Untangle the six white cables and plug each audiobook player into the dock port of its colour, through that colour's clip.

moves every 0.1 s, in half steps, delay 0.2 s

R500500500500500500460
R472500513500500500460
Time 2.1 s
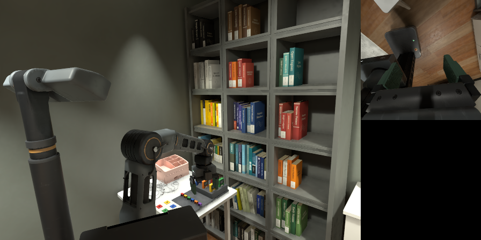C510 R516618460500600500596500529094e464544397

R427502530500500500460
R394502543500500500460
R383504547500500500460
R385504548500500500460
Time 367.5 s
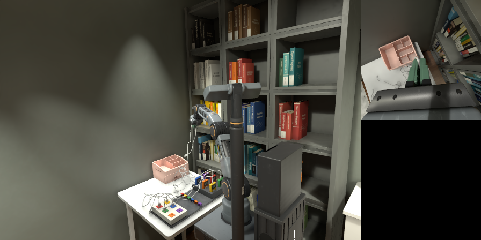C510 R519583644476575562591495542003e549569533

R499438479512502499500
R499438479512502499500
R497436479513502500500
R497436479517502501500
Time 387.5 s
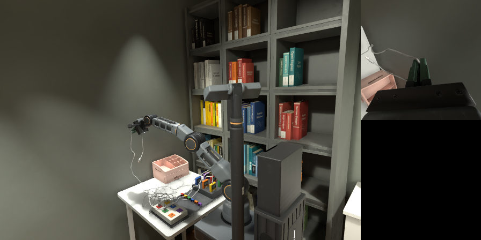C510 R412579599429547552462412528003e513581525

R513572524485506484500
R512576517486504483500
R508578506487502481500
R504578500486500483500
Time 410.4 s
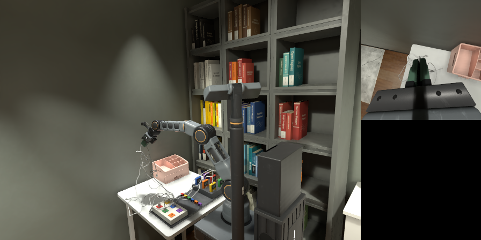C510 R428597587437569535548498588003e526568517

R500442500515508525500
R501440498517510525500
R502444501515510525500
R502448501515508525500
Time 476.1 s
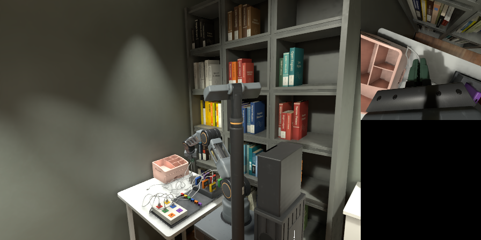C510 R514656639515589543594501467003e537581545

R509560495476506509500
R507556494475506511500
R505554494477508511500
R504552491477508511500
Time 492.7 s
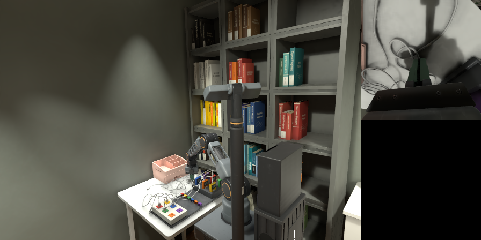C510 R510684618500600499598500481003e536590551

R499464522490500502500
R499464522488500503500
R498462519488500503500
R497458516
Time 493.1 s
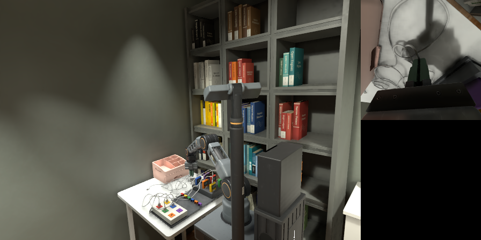C510 R509678623499600495598500481003e536592553

R499454513
R498450508503500499500
R499454506505500498500
R498470504
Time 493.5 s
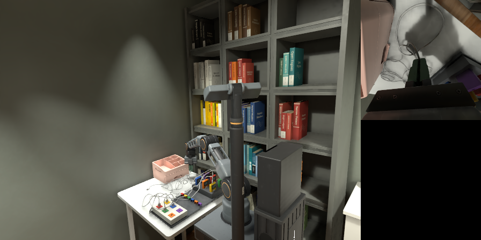C510 R509667626498600491598500481003e537593554

hold
R500500500
hold
R500500500
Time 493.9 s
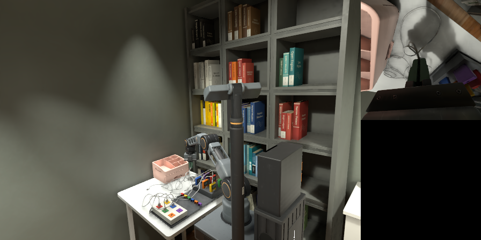C510 R509663627499600493598500481003e537592553

hold
hold
hold
hold
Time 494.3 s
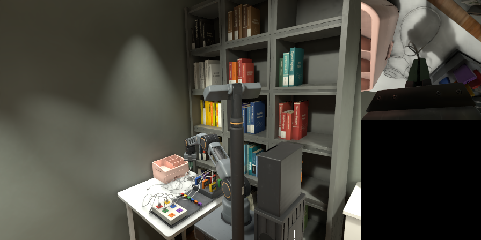C510 R509663627499600493598500481003e537592553

hold
hold
R494476499504498500500
R487452499512496499500
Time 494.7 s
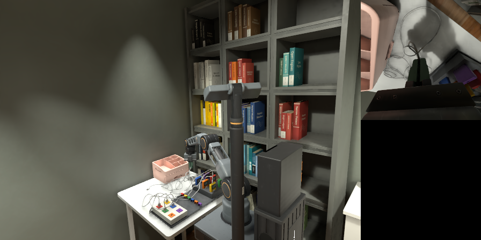C510 R509663627499600493598500481003e537592553

R481438498514496498500
R479442497514494498500
R473444501515490496500
R468442503519488498500
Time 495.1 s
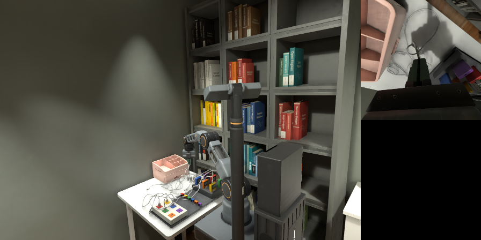C510 R506654627500600501599500483003e537587550

R463442505519486498500
R463448505519486498500
R474466503
R490486502504498500500
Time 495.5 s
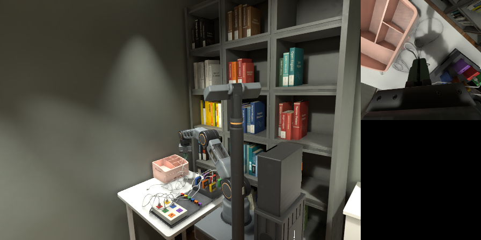C510 R499642627501599513600500492003e535583545

hold
hold
hold
hold
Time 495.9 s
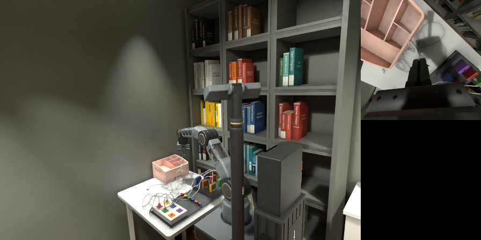C510 R497639627501599517600500494003e534582543

hold
hold
R499496497502498501500
R493466492511492501500
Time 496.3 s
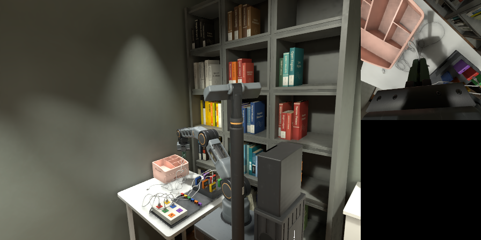C510 R497639627501599517600500494003e534581543

R484430486522486499500
R478410481529482500500
R474416479526482501500
R465432475522480501500
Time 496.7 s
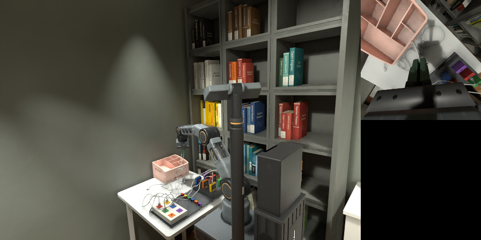C510 R495630625499596527600500501003e535577539

R453448467517478501500
R441468457511476501500
R431482450506476501500
R423490447504474502500
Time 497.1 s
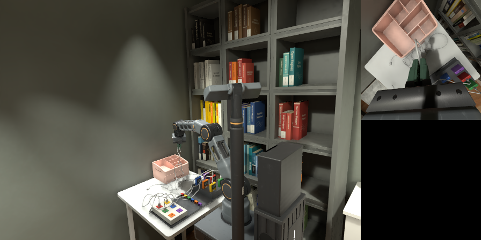C510 R487617619493591540599500516003e536570528

R423494447504474502500
R422494449503474503500
R421494446504472502500
R421494446504472502500
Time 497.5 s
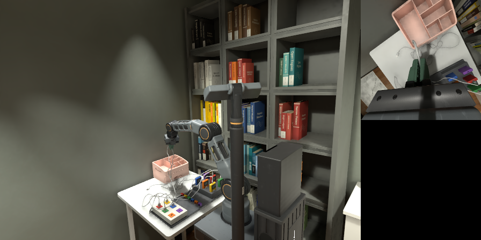C510 R471615608485590542594500534003e534568523

R429496449504476502500
R453498467502484501500
hold
hold
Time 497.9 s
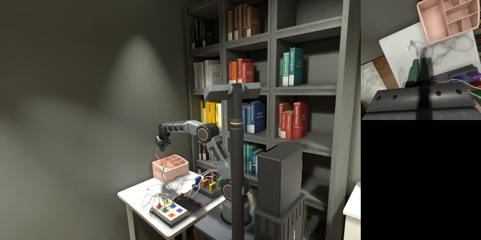C510 R456614597477588540586500550003e530568519

hold
hold
hold
hold
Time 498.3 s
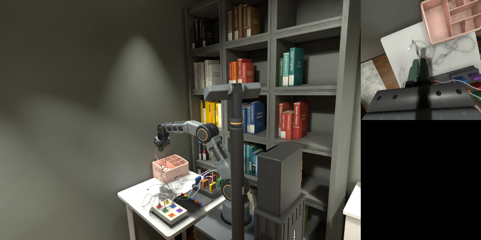C510 R455614597476588540586500552003e529568519

hold
hold
hold
hold
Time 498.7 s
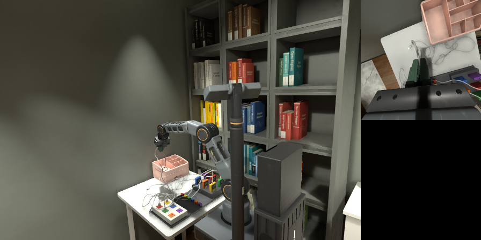C510 R455614597476588540586500552003e529568519

hold
hold
hold
hold
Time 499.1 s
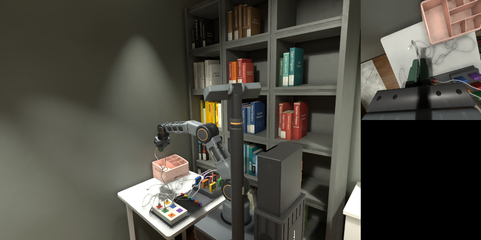C510 R455614597476588540586500552003e529568519

R491508476496518500500
R485516451490536498500
R480522438486544496500
R482522439485546495500
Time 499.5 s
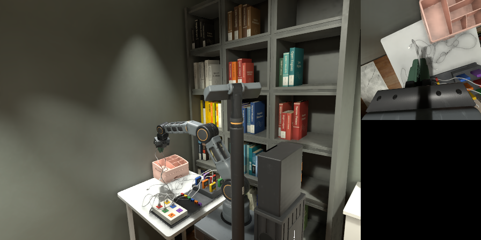C510 R454615594479589540590501544003e529568519

R482522439486546496500
R479522440486544498500
R478532443483544499500
R476540451482544501500
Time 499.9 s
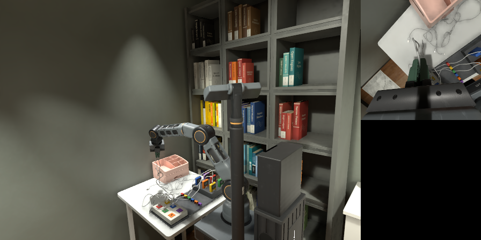C510 R451619581494593535599501513003e524569516

R470548460482542501500
R466554469481540502500
R459558479483532508500
R453556487490522511500
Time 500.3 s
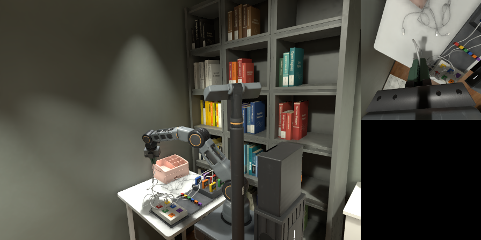C510 R445628571504597523598500482003e517573516

R448550498496512514500
R445550505500508515500
R443552509499506517500
R446552508499506517500
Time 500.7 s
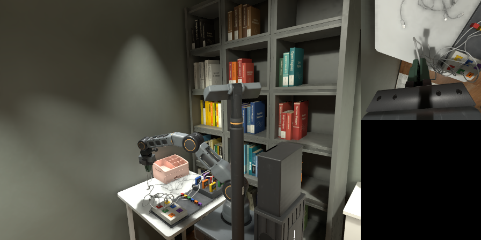C510 R435639569499599516594506468003e510580519

R448554507500502515500
R453556507500500513500
R455558508500498513500
R457556507499498513500
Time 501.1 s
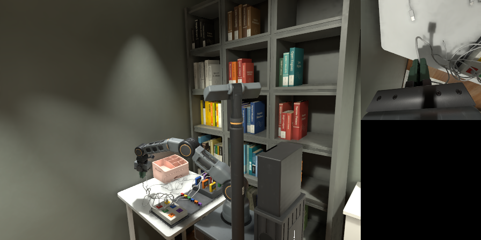C510 R424651570489598516592516465003e504588522

R465546504499498511500
R474534503498500508500
R486516502
R497506503499500502500
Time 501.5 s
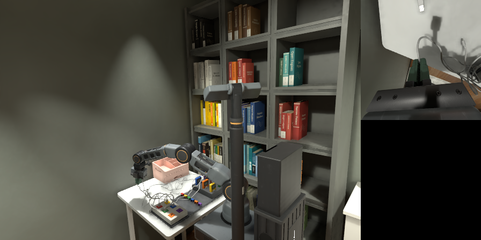C510 R416661571481597515591523465003e499596524

R500500500
hold
hold
hold
